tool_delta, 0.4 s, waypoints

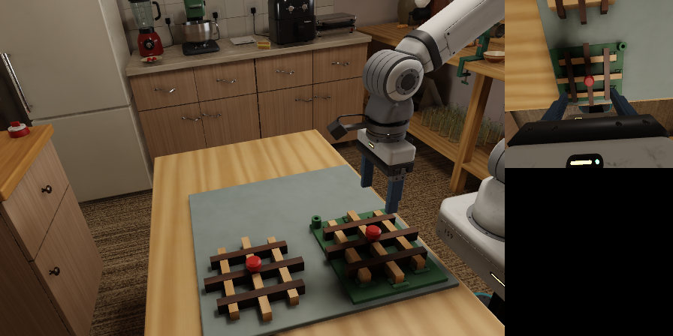R 204 393 538, 0 100 0, -21 0 98, 80. Base. Camera 554, -4 51 86, 100 9 0

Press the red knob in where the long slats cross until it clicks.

done
